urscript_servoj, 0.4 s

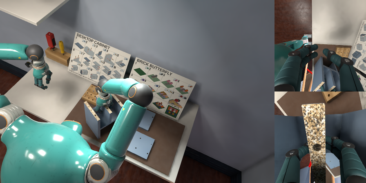R joints 144 39 -126 114 -50 46 -83, 377 -44 185, 0 1 -100, 89 -45 0, 18, tips 0 -18 145, 12 17 146, -12 17 146. L joints 148 96 -113 132 -60 87 59, 306 271 307, 1 1 -100, 100 1 1, 12, tips 0 16 145, 12 -14 147, -12 -14 146. Torso joints 469. Base. Camera -193 -351 1284, 58 14 -80, 41 -90 13
servoj([2.5183, 0.6770, -2.2001, 1.9843, -0.8707, 0.8042, -1.4448]) # right
rq_move(219) # right
set_thumb([0.000, -0.018, 0.145]) # right
set_index([0.012, 0.017, 0.146]) # right
set_middle([-0.012, 0.017, 0.146]) # right
servoj([2.5774, 1.6729, -1.9650, 2.3060, -1.0419, 1.5212, 1.0269]) # left
rq_move(230) # left
set_thumb([0.000, 0.016, 0.145]) # left
set_index([0.012, -0.014, 0.147]) # left
set_middle([-0.012, -0.014, 0.146]) # left
set_torso([0.469])
set_base([0.000, 0.000, 0.0000])

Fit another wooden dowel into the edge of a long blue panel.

servoj([2.5246, 0.6849, -2.1947, 1.9847, -0.8655, 0.8151, -1.4483]) # right
rq_move(195) # right
set_thumb([0.000, -0.024, 0.146]) # right
set_index([0.012, 0.023, 0.147]) # right
set_middle([-0.012, 0.022, 0.146]) # right
servoj([2.5784, 1.6733, -1.9643, 2.3061, -1.0414, 1.5219, 1.0273]) # left
set_thumb([0.000, 0.015, 0.145]) # left
set_index([0.012, -0.014, 0.146]) # left
